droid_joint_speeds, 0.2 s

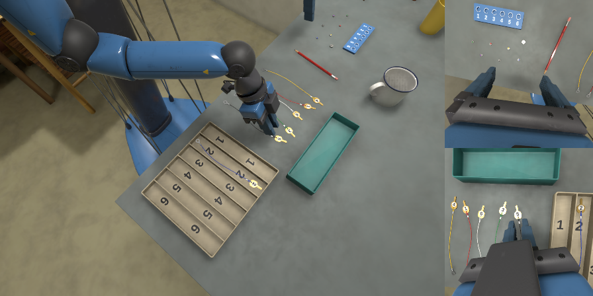R joints -34 4 86 -12 -65 26, 500 16 48, 47 8 -88, 18 -98 0, 16. L joints 33 -3 111 2 -94 144, 407 418 120, 22 11 -97, -4 -99 -12, 94. Torso joints 773. Camera 598 -304 625, -26 31 -91, 80 59 -3

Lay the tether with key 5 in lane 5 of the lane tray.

[0.02, 0.12, -0.23, 0.00, 0.11, -0.04, 0.83, 0.01, -0.01, 0.01, 0.00, 0.00, -0.01, 0.00, 0.000]
